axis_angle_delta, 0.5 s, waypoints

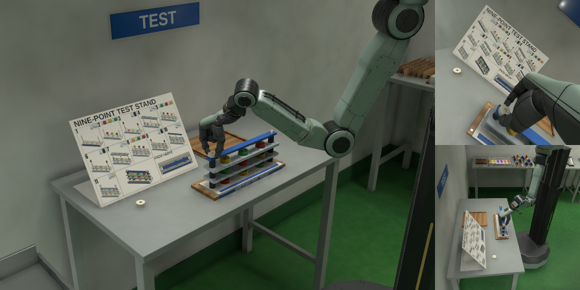R 584 192 158, 0 0 -100, 93 -38 0, 10, tips 17 35 149, 22 77 150, 8 53 84, -14 50 75. Base. Camera 25 1521 863, 34 -84 -43, -93 -38 0

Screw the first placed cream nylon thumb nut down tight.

position: 0.0 0.1 0.0; rotation: -0.19 0.43 0.88 0.1; gripper: 1.5; thumb: -0.8 -0.2 0.0; index: 0.9 0.4 0.0; middle: 0.0 0.0 0.0; ring: 0.0 0.0 0.0
base: 0.0 0.0 0.0
